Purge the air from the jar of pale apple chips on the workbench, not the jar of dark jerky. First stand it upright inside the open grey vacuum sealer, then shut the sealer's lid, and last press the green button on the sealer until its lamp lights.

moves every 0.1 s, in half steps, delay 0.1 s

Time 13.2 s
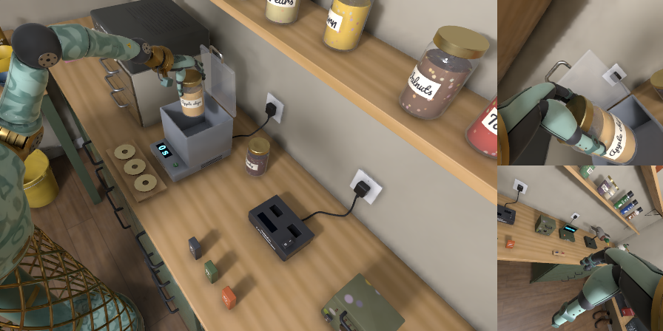C550 R438578249500600500599500486081t513490603i518589604m503590605e393572280 L470635436517597519436525427069t513505605i517422607m503425605e414577373

hold
hold
hold
hold
L495496496
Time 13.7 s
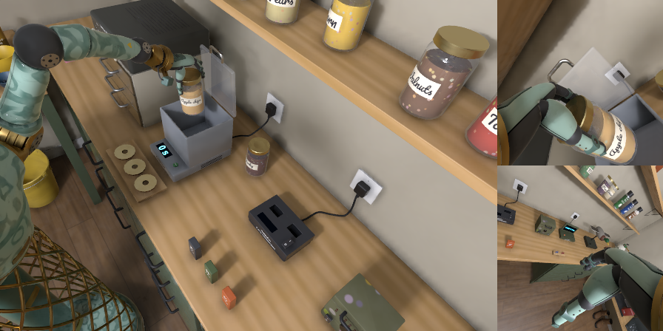C550 R438578249500600500599500486081t513490603i518589604m503590605e393572280 L470635437517597520436526427069t513505605i517422607m503425605e414577373

L497496492
hold
hold
Li499510501m501513499
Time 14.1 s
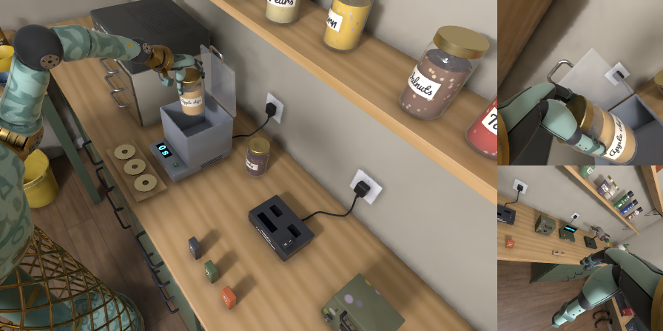C550 R438578249500600500599500486081t513490603i518589604m503590605e393572280 L470635436517597520436526427069t513505605i517422607m503425605e414577373

hold
L496504499
L496520499
L496540499498500499500
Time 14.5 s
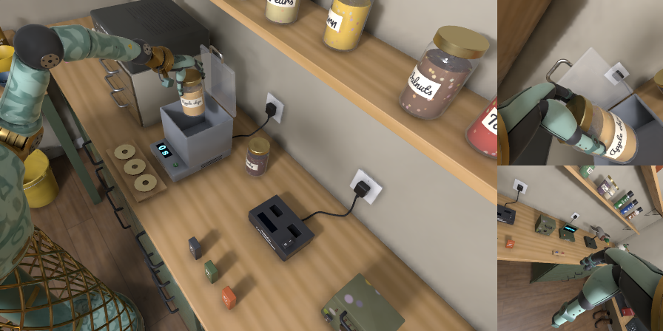C550 R438578249500600500599500486081t513490603i518589604m503590605e393572281 L470636437517597520437526427069t513504605i517422606m504425606e414577373

L496564499497500501500
L496580499e499522575
L498584499e504534577
L499580497498500499500
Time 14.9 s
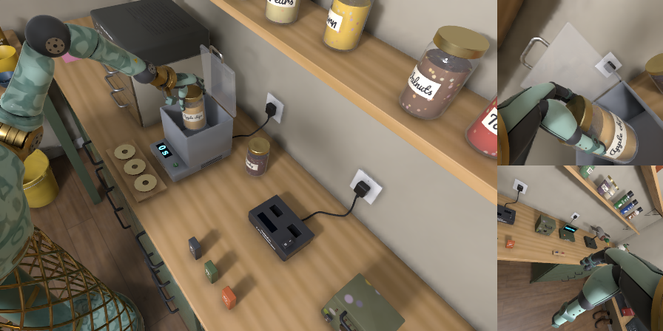C550 R438578249500600500599500486081t513490603i518589604m503590605e393572281 L471652437516597519436524427069t513504605i517422606m504425606e413579386

L497570497497500501500
L497558497
L495546496
L495536496
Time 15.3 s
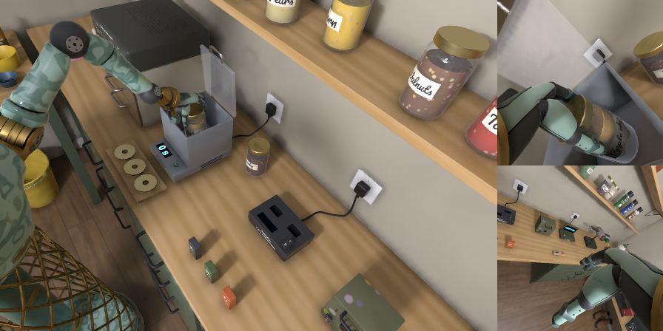C550 R438579249500600500599500486081t513490603i518589604m503590605e393572280 L471668437515597517436523427069t513504605i517422606m504425606e414588399

L494524498
L496516499t500478501i500507501m500510499
Lt500495501i500502500m500502500
L494504500499500502500t500501500i500499500m500499500
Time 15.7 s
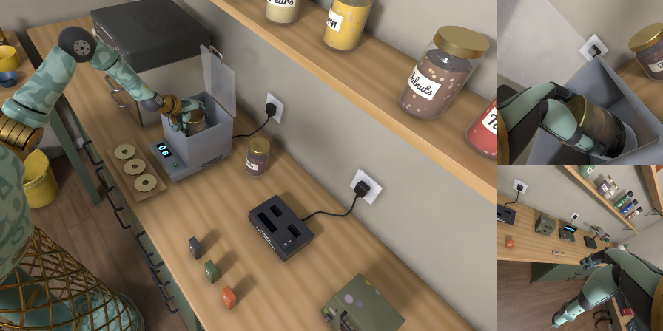C550 R438579248500600500599500486081t513490603i518589604m503590605e393572280 L471672437516597518436524427070t513505605i517421606m503424606e415592404

L496504500t500502500i499498500m500498500
Lt500502499m500496500
Lt500502499i500497500m500493500
Lt500502499i500495499m500488500
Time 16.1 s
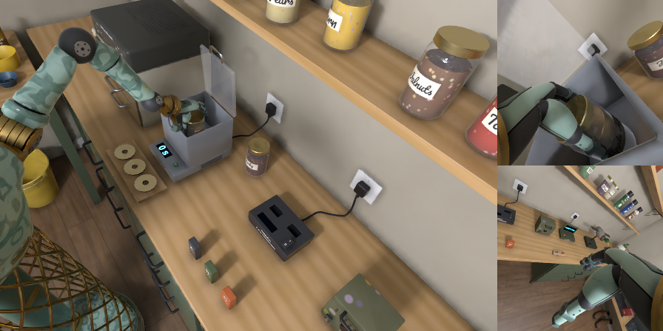C550 R438579249500600500599500486081t513490603i518589604m503590605e393572281 L471673437515597517436523427077t513508604i517417606m503421606e415593404

Lt500503499i501494498
Lt500501500i501495498
Li501496498
hold
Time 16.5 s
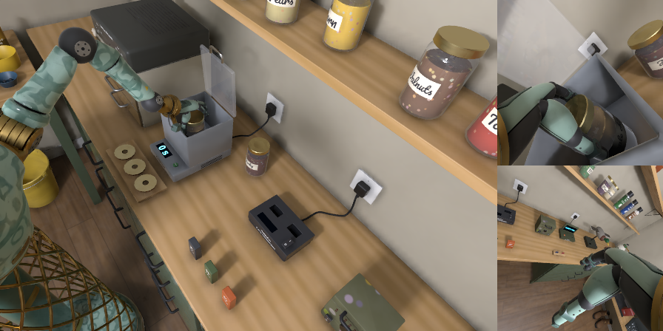C550 R438578249500600500599500486081t513490603i518589604m503590605e393572281 L471673437515597517436523426081t513511603i518412605m503411606e415593404

Li500496498
hold
Li500497499
Li500499499
Li500499500
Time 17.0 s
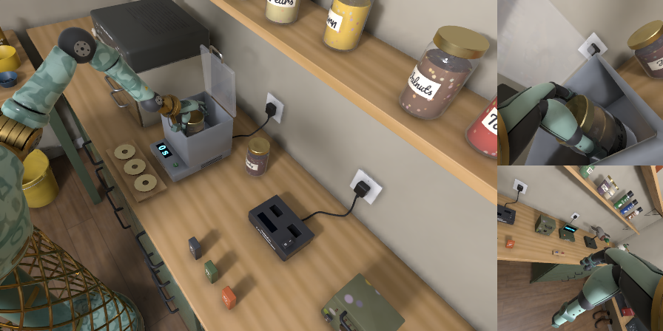C550 R438579249500600500599500486081t513490603i518589604m503590605e393572280 L471673437515597517436523427081t513511603i518411604m503410606e415593404

hold
hold
Lt499498500
hold
hold
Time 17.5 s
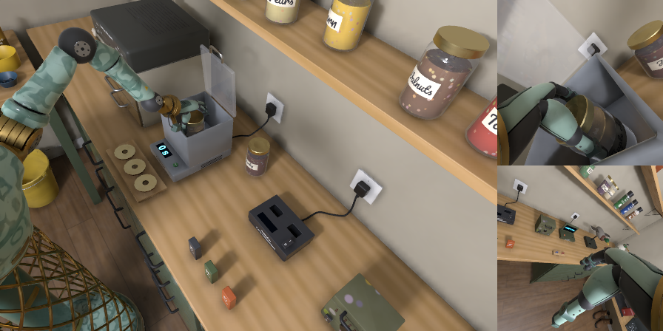C550 R438579249500600500599500486081t513490603i518589604m503590605e393572281 L471673437515597517436523427081t513510603i518411604m503410606e415593404

hold
hold
hold
Lt500499500
hold
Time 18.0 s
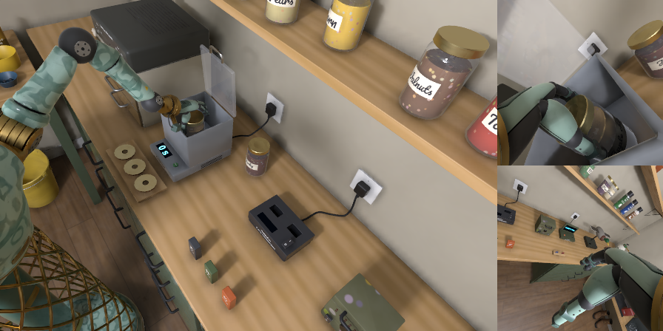C550 R438579249500600500599500486081t513490603i518589604m503590605e393572280 L471673437515597517436523426081t512510603i518411604m503410606e415593404

hold
Lt501498500
Lt501497500
hold
Lt500497501
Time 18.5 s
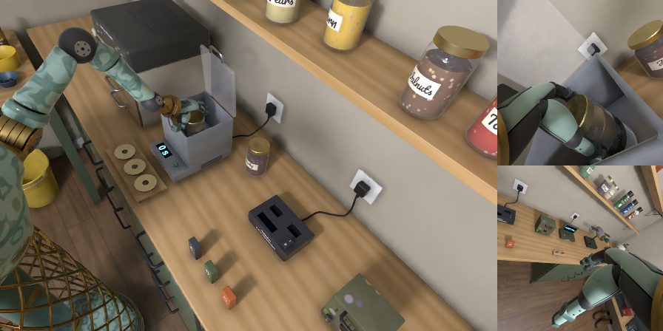C550 R438579249500600500599500486081t513490603i518589604m503590605e393572280 L471673437515597517436523426081t513508603i518411604m503410606e415593404

Lt500497501
hold
Lt500498500
hold
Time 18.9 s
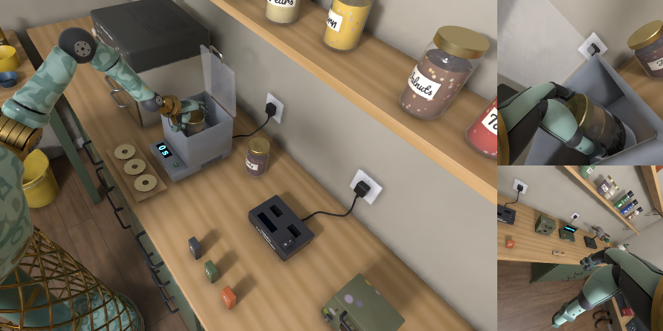C550 R438579249500600500599500486081t513490603i518589604m503590605e393572280 L471673437515597517436523426081t514507603i518411604m503410606e415593404

Lt499499500
hold
hold
hold
hold
